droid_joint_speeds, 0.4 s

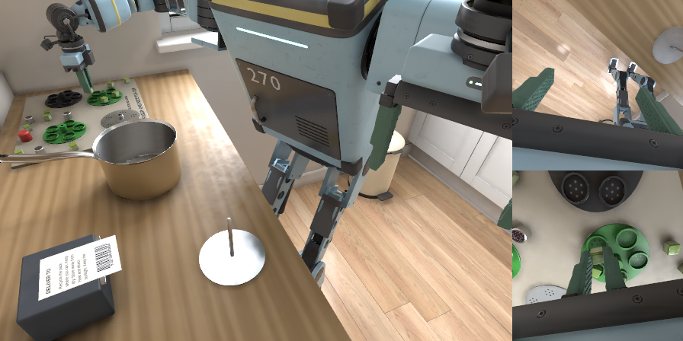R joints 122 108 -104 98 -94 85 -147, 275 -661 61, 0 0 -100, -68 -73 0, 16. L joints 23 122 19 121 127 -88 36, 343 369 303, 0 0 -100, 0 -100 0, 110. Torso joints 442. Base. Camera 626 392 506, -57 -52 -64, -67 74 -1

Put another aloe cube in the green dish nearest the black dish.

[-0.07, -0.03, -0.13, -0.03, 0.00, -0.20, 0.00, 0.86, 0.00, 0.00, 0.00, 0.00, 0.00, 0.00, 0.00, 0.00, 0.000, 0.000, 0.000, 0.000]
